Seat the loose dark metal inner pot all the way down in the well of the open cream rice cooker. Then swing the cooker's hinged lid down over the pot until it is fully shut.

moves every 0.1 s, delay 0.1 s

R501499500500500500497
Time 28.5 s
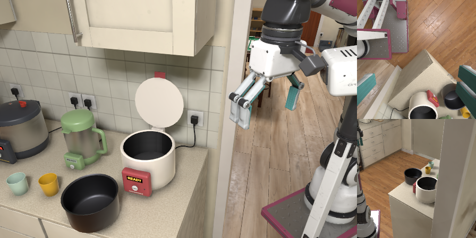C530 R542566365500600500411500454120e612538405

R497503504
R490511509500501501493
R481520515500502501500
R473528520499503502493
R467533523499503503500
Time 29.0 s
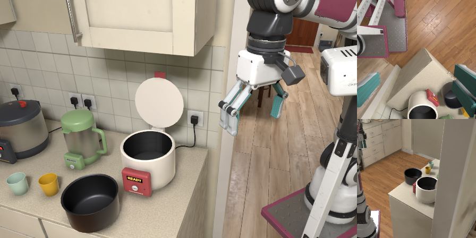C530 R535573369499600500411499455109e611538406

R466536525499504503493
R466536525499504502500
R465536525500503503493
R464537525500503503500e479506507
R466536525499504503493e476507510
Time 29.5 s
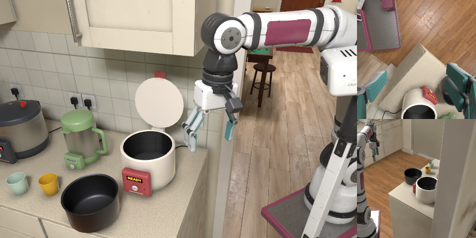C530 R513596383495600498408495462092e601540408

R465537527499504503500e475508509
R465536525500503503493
R465536524500503503500
R465536525499504503494
R465536525499504503500
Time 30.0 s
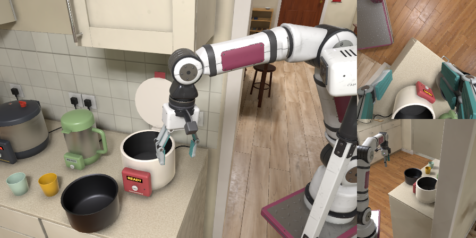C530 R493617397491600497405491469074e585546412

R465536525500504503493
R465536524500503503500
R465536525499503504493
R465536525499504504500
R465536525500504503494
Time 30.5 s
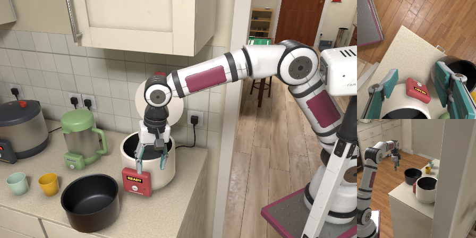C530 R473638411486599497404486476060e568558417

R465536524500503503500
R464536525499503503493
R465535525499504503500
R465536524499504503494
R466535524500504503500
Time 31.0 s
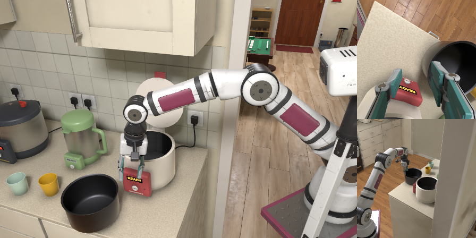C530 R455657423483598497403483482045e553573422

R468532522500503503500
R474525517500502503500
R482518512500502503500
R490508506
R497501502500500501497
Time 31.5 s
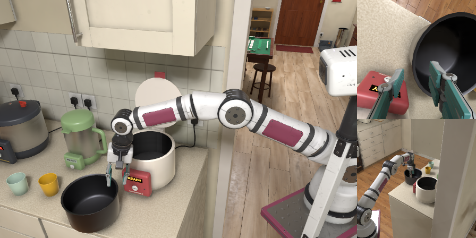C530 R441672433479598497403479486042e540594426

R500498500500500500497
hold
hold
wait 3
R502497500
R502496500
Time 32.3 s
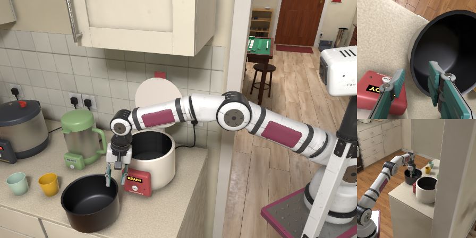C530 R440672433479598497403479486039e540596427

hold
hold
hold
R501509499500500501495
R500520498500500501489
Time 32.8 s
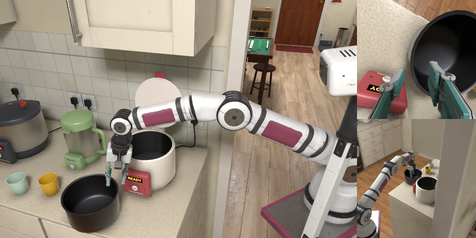C530 R441673433478598497403478486039e540596427

R500526498
R499525498500500500494
R498521499
R498516499
R499508500
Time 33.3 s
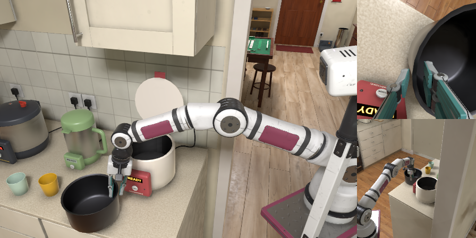C530 R439686432479598497403479486024e537603426

hold
hold
R501498500500500500476
hold
hold
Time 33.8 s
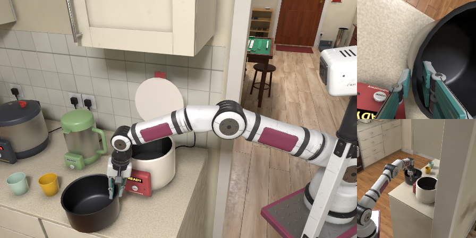C530 R439687432479598497403479486012e537603426

hold
hold
hold
R502487500
R502476500500501502500
R502466498500504503500
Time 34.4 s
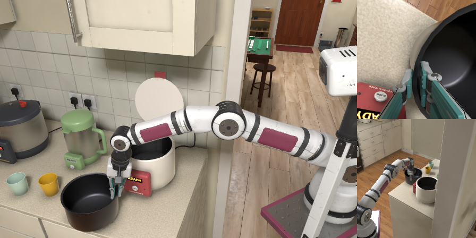C530 R439684432480598497403479487011e537601426

R504461495499508502500
R505453491499511502500
R506448489500514502500
R506446487500515501500
R506446488500516501500
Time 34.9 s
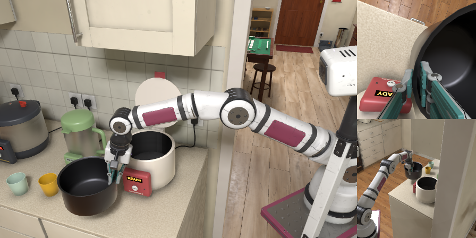C530 R442662428478597502403478506011e543588420

R507447490500517502500
R510450494500518502500
R515464506500520501500
R519478517500521501500
R523490525500522501500
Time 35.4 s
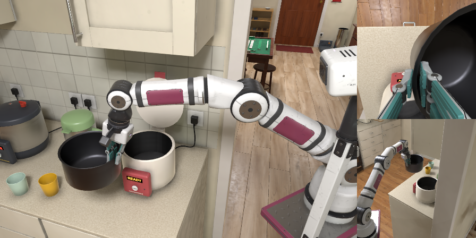C530 R447639427480597509411478540011e549578415

R525496529500522501500
R525499530501521501500
R525498531501521501500
R525498531501522501500
R525499531501522500500
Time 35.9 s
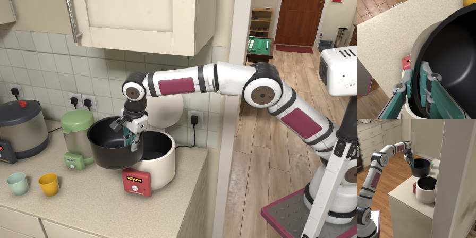C530 R460638443485597516436478573011e556569417

R523499528501520500500
R521498524501517501500
R516497518501513501500
R511497512501509500500
R506498506
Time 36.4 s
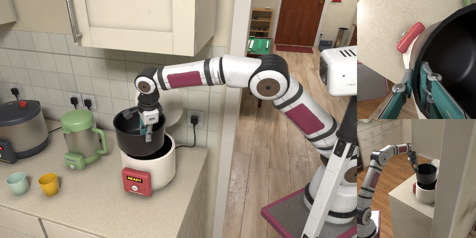C530 R470638455491598520461478590011e559566418

R502498502
R501497500502500501500
hold
hold
R501499505500502500500
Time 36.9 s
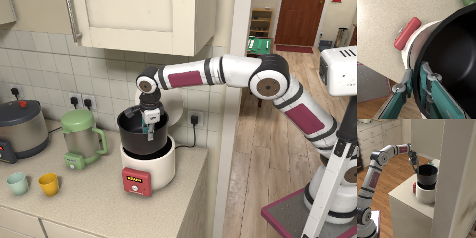C530 R471639457492597521465477591011e559566418

R501502510498505499500
R502507512497506499500
R502512510498505500500
R502521505
R501528501
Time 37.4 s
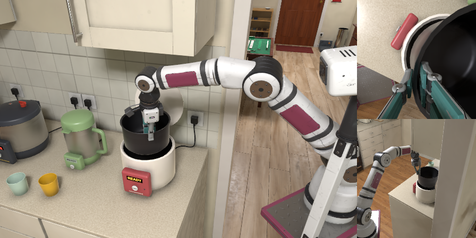C530 R471644462495598517472483594011e556570422

R501530500
R501529500
R501523500
R501516500
R502511500
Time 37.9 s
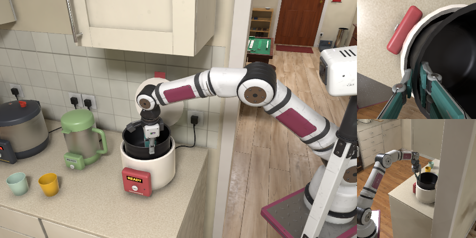C530 R471660462495598517472483594011e552574422

R502509500
R501507500
R501507500
R501503500
hold
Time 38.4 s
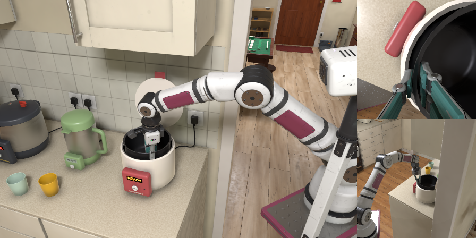C530 R471665462495598517472482594011e551575422

hold
R502500500
R502498500
hold
R502499500500500500510
R502499500500500500507
hold
R501500500
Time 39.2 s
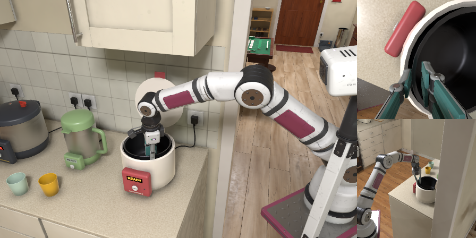C530 R471665462495599516472483595018e551575422

R501499500500500500509
R501497500
R501494499
R501494500
hold
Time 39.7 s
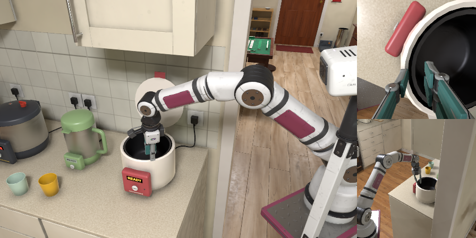C530 R471664462495599516472483595026e552575422

hold
hold
R501498509
R501499519
R501505523
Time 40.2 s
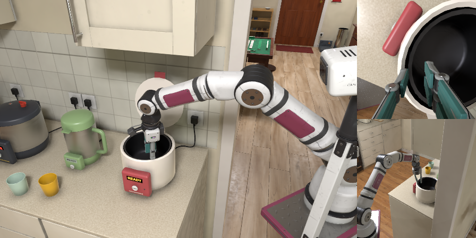C530 R471664466495599517472483595026e551575424

R500511519
R502510510
R504506499
R505502493
R505500493
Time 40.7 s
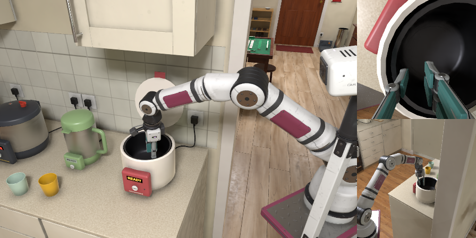C530 R471669470495599516472483595026e550577427

R504499495
hold
hold
R499490504500501501500
R497480508500502503500
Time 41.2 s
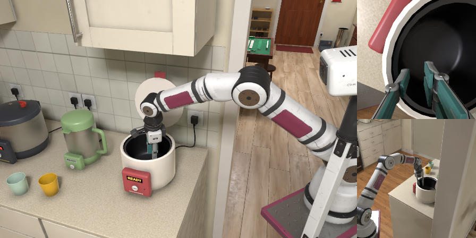C530 R472669469495598517472483595026e551577426

R500468508501505508500
R505463507501507513506
R513469510502510518500
R520480516503513522507
R524485519503514525500
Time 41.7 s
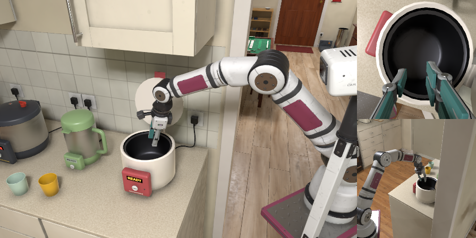C530 R474654474475595521490476597035e561565425

R525487520503514526504
R525487520503514525500
R525487519502514525505
R525487520503515525500
R526487522503515525505
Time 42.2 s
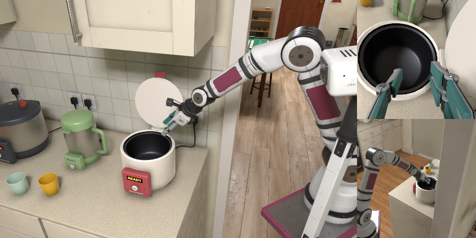C530 R488647485441572536529477593046e581549426

R525487520503514525500
R525486521504514526505
R523485519503514526500e510502522
R524486520503514525504e504505522
R524488520503513524500e499508523
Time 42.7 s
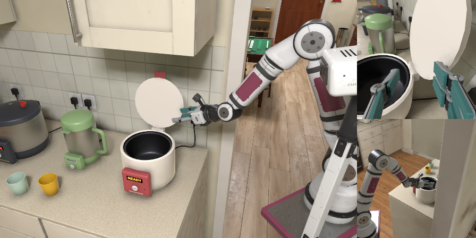C530 R503640498428534560563497578060e594547441

R521489517503512523500e496511526
R516491514502510517500e497510523
R511494509502507511500e498509519
R506496505501503506500e499507512
Re500503505
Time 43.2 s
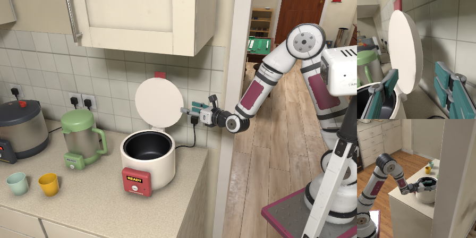C530 R510636504431513571573514567060e593550451

hold
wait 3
R500499500
hold
hold
hold
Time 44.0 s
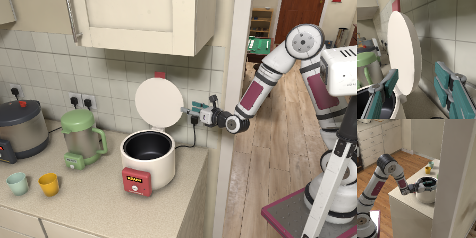C530 R510636504431513571572514567060e593551452

R492500508e499507513
R484502517e500513525
R479503521502499499500e500519532
R476501517505497498500e500518530
R480497497511491494500e499510515
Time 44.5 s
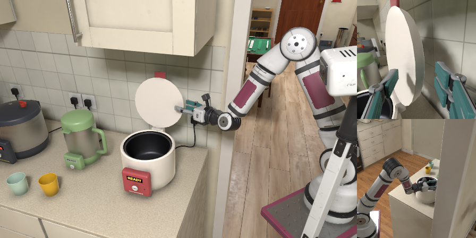C530 R501638512430511571572511569060e593558464

R487493475516486490497
R491494467519484488500
R492496466520483486500
R493500468519484484500
R494501469519484483500
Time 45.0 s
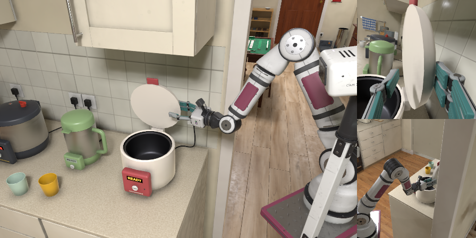C530 R495636496415508552547470583057e593556460

R495503473518486481500
R495505475517487480500
R493508476517489479500
R491510477516491478500
R489513479515493477500e491492474
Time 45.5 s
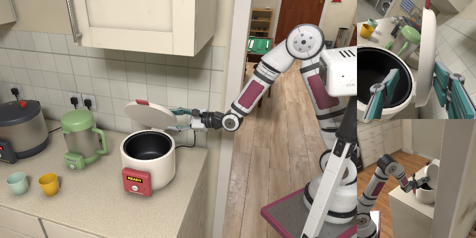C530 R491641483411527537509432573057e593550450

R487517479515494476500e485495472
R487522479515496476500
R489525481514498476500
R493520483512500479500
R497514486510502483500
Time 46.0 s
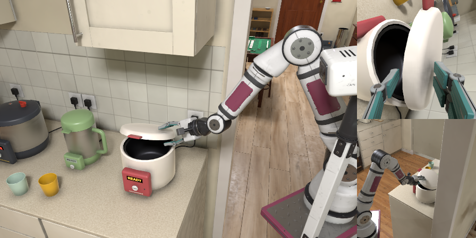C530 R485653472426552542472419552057e582550434

R499510488509502485500
R501508488508502486500
R505508487507502489500
R508511487505502492500
R508515493
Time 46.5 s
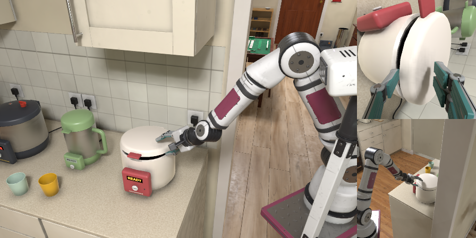C530 R486659465440561552455421541057e575552419

R505518497
R503516500
R501511500
R501510500
R501513501
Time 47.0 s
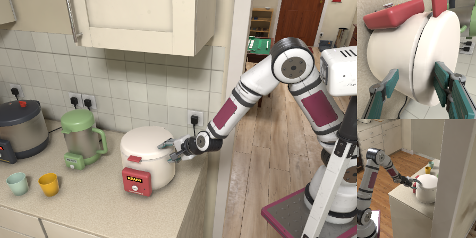C530 R487666464440560553456420540060e571555420

R501516501
R501518501
R501517501
hold
R501516501
